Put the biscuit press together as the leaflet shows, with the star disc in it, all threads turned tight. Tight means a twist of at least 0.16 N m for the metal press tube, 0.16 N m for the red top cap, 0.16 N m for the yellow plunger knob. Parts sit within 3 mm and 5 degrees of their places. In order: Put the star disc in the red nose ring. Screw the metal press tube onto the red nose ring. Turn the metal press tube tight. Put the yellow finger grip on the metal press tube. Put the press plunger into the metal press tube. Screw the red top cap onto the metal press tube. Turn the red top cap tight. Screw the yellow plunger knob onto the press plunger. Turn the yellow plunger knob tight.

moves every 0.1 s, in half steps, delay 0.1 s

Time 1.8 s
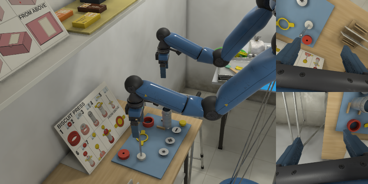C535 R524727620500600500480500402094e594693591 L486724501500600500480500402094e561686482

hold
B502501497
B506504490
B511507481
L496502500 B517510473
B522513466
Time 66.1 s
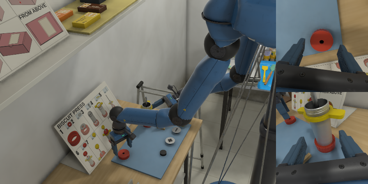C535 R505769587410531469468501595076e614705570 L462778524500600500419500441076e531698491

hold
R478508493 L502516500
R457514486 L502532502
R447518484 L500536502
R449518484 L498534500
R462512488 L500524500
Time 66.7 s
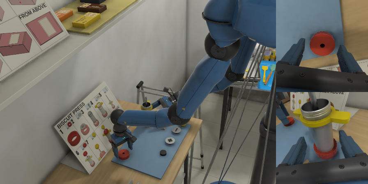C535 R498772584410531469468500595076e606703574 L463784524500600500419500441076e530697492

R478506493502500500466 L500512500500500500476
R492502498
hold
hold
hold
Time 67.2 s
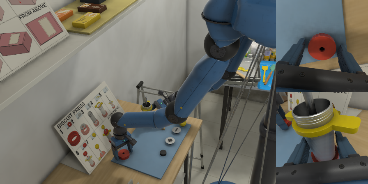C535 R492774582410531470468500595053e599702576 L462787524500600500419500441076e528696492

L500502500
hold
hold
L500498500500498500493
L500480500500486500504
L500454500500470500500
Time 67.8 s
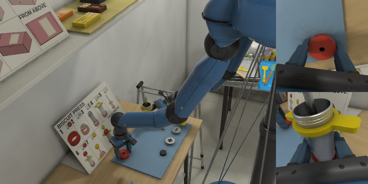C535 R492774582410531470468500595052e599702576 L463787524500600500420500439058e528696492

L502424502500448500500
L506402508500430500500
L513396525500418500500
L522402545500410498500
L531416565500408498500
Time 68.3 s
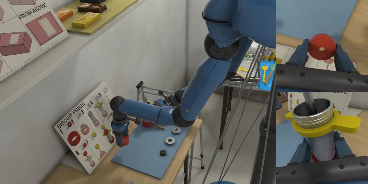C535 R492774582410531470468500595052e599702576 L465761530499600500478500402058e535699491

L539430582500408498500
L544440590500408498500
L546444594500408500500
L550448594500410500500
L552450592502410498500
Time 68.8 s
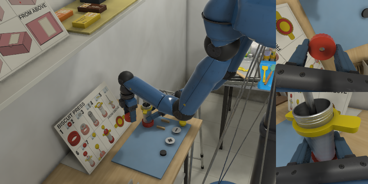C535 R492774582410531470468500595052e599702576 L477744554499600499561500421058e536697501

L554454592502408498500
L556458592502406500500
L557466588500406500500
L555474582500408500500
L540494560502422500500
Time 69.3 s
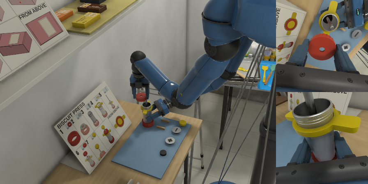C535 R492774582410531470468500595051e599702576 L491734577500600499599500490058e536693512

L523516533502440500500
L510530512502460498500
L502536502502476500500
L498536500500488500500
L500530500
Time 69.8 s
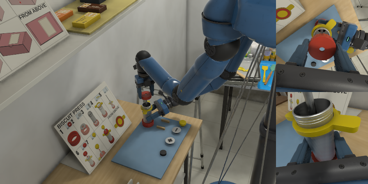C535 R492774582410531470468500595051e599702576 L496741583500600500594500533058e538691516

L500516500
hold
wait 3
L500500498
L500502498
L500506498
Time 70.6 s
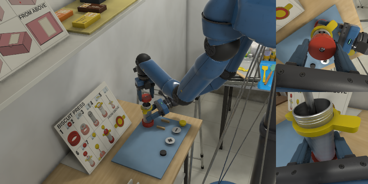C535 R492774582410531470468500595051e599702576 L496743583500600500594500533058e538692516

L500510498
L500508500
hold
hold
hold
L500514500
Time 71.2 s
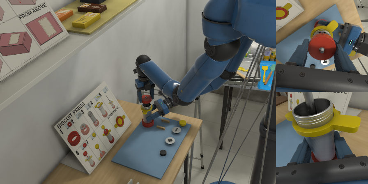C535 R492774582410531470468500595051e599702576 L496745583500600500594500533058e538692516

L500530500
L500532498
L500528498
L500524500
L500518500
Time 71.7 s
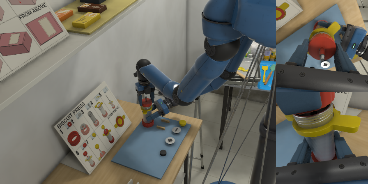C535 R492774582410531470468500595051e599702576 L496752583500600500594500533058e538692515

R500500498 L500514500
hold
hold
hold
L500498498
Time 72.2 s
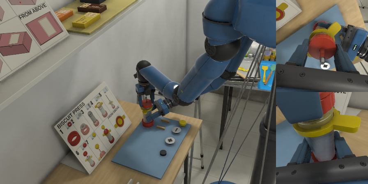C535 R492774583410531470469500595051e599702576 L496753583500600501595500533058e538692515

L500484498
L500468502
L500460500
L500464500
L500472500
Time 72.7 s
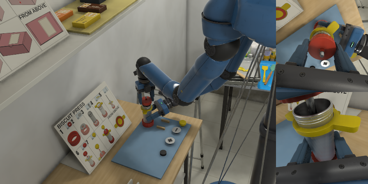C535 R492774582410531470468499595051e599702576 L496746583500600500594500533058e538692516

L500482500
hold
hold
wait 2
L498502500
L498506500
